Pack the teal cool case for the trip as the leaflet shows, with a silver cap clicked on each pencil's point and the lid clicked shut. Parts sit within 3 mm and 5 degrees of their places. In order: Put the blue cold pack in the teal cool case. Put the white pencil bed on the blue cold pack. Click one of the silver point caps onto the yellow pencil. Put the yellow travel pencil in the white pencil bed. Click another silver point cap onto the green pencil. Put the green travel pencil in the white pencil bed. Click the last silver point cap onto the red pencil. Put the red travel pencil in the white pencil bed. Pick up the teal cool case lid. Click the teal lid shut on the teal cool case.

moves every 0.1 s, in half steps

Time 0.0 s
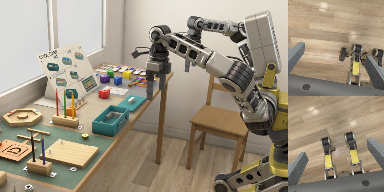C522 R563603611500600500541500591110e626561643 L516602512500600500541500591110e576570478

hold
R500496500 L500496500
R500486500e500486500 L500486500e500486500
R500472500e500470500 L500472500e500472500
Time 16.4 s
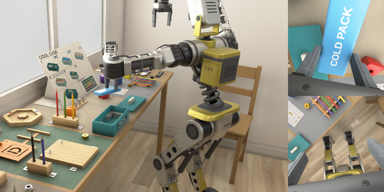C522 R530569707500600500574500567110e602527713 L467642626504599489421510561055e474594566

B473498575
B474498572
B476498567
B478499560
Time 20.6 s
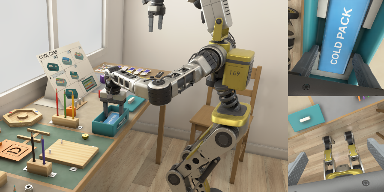C522 R520569669500600500544500590110e584527699 L473657576503600508405500531065e520601517

hold
hold
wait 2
L501478498
L501456498
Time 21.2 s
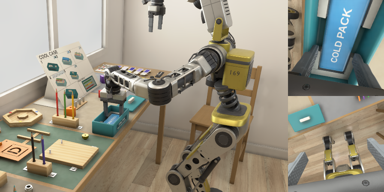C522 R520569669500600500544500590110e584527699 L473655576503600508405500531063e520601517

L502440501
L501436503
L500444500
L500460500
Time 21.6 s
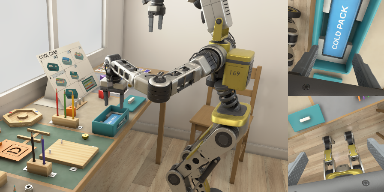C522 R520569669500600500544500590110e584527699 L474642576502600508405500531063e519598517

L500480500
L499494502
hold
hold
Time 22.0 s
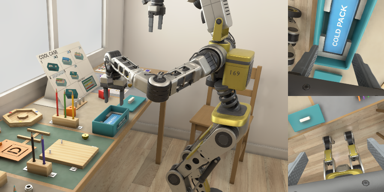C522 R520569669500600500544500590110e584527699 L474639576503600508405500531063e519598518

B500500499
B500500491
B500500476
R501500503 B500500460
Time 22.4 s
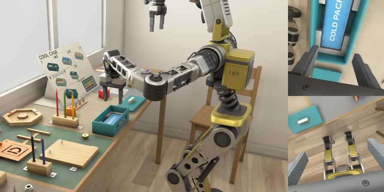C522 R523569673500600500549500587110e587527700 L472639582503600508406500535063e516598521

L501500503 B500500447
B500500438
R502500501 L499500502 B500500434
B500500435
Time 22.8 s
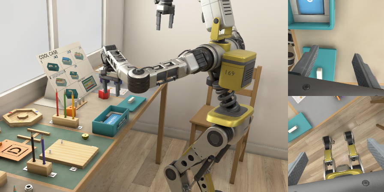C522 R536569688500600500565500576110e603527702 L468639609505600507415500553063e500598539

B500500440
B500500449
B500500462
R498500499 B500500478
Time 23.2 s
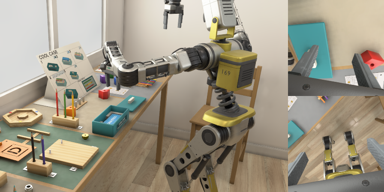C522 R547569697500600500575500566110e617527701 L468639628506600507423500564063e489598557

L499500497 B501500491
R497500498 L500500496 B505500492
R498500499 B512500482
L500500504 B519499470
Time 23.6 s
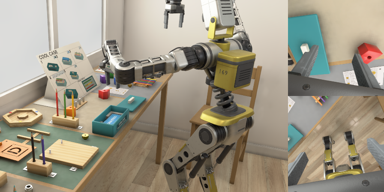C522 R548568702500600500578500563110e618527702 L467639636506600507426500567063e485598563

B526499459
B532499450
B537498442
R501502503 B540498435
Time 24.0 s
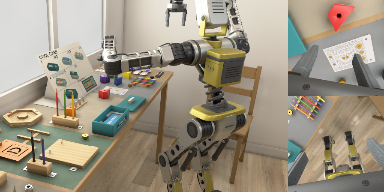C522 R554569722500600500587500550110e623527710 L463639671507600506438500578063e471598592

L501500503 B544497430
R502500501 B546497426
B548496424
B548496423
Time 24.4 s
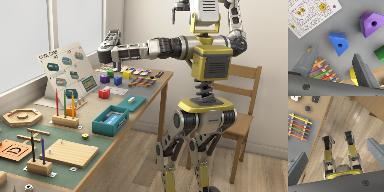C522 R568569748500600500596500529110e633527721 L468639719508600504458500591063e457598640

B548497423
B546497426
B543497431
B539497437
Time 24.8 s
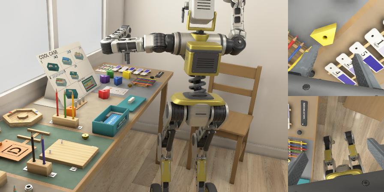C522 R587569770500600500600500507110e644527729 L483639764509600502479500598063e455598690

B535498443
B530499452
B524499461
B518499471
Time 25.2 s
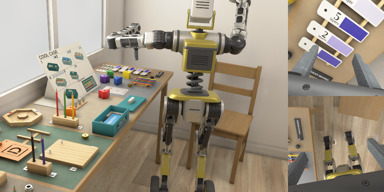C522 R601569781500600500600500493110e653527732 L498639789509600500493500600063e460598723

R499498497 L499498497 B511500482
R497498498 L498500496
hold
hold
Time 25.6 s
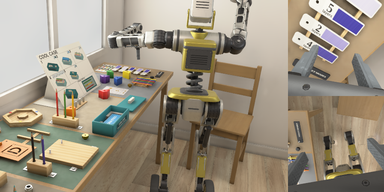C522 R603568782500600500600500491110e654527733 L499639792509600500495500600063e462598729

hold
hold
hold
hold
L474504505500506500537
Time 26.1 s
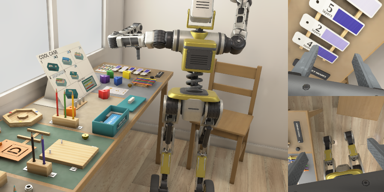C522 R603568782500600500600500491110e654527733 L500639792509600500495500600063e462598729

L443508510501510503500
L416512515501516503500
L398514518500520504500
L390514520501520505500
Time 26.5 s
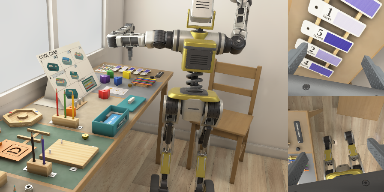C522 R603568782500600500600500491110e654527733 L482642795507600500506500600100e460596726

L388514519501522505500
L385516520501522505500
L385516520501522505500
L393514519501522505500
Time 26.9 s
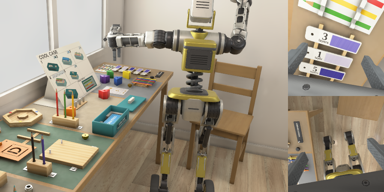C522 R603568782500600500600500491110e654527733 L457645800504600500522500597100e461597728

L403512518501520505500
L425510516501514505500
L449508511501510505500
L474504505
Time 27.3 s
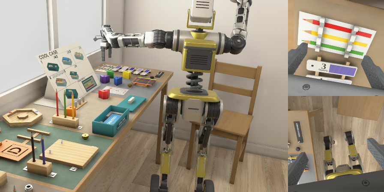C522 R603568782500600500600500491110e654527733 L440648803501600500533500594100e464598735

hold
hold
L501500503500500500500
hold
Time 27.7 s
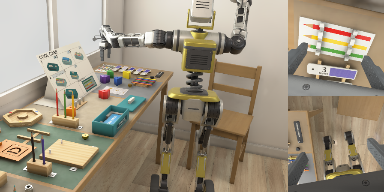C522 R603568782500600500600500491110e654527733 L439648803500600500534500594100e465598736

L500500500
L501502498
L501522498
L501542498
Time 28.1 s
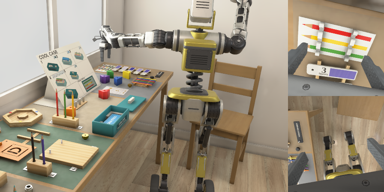C522 R603568782500600500600500491110e654527733 L439650803500600500534500594100e465599735

L504554498
L504554498
L501546498
L498536499
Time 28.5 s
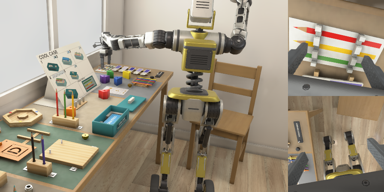C522 R603568782500600500600500491110e654527733 L440661802500600500534500594100e465603735

L500520500
hold
L500500500
L500500500499500502460
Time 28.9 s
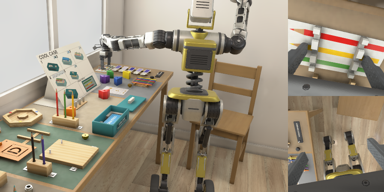C522 R603568782500600500600500491110e654527733 L440663802500600500534500594100e466603735

L500500500499500502460
L500500500500500500460
L500500500500500500490
L500500500500500500490
L500500500500500500490
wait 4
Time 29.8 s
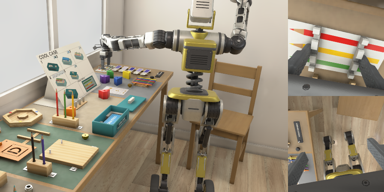C522 R603568782500600500600500491110e654527733 L440664802500600500534500594085e466604735

L500470500
L500438500e490472497
L500416500500504500500
L505412499500510500500
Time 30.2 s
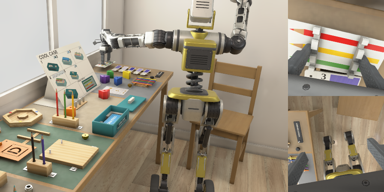C522 R603568782500600500600500491110e654527733 L440652802499600500535500594085e464599734

L515434495500526500500
L524464491498542499500
L530486490497552501500
L531496488499556502500
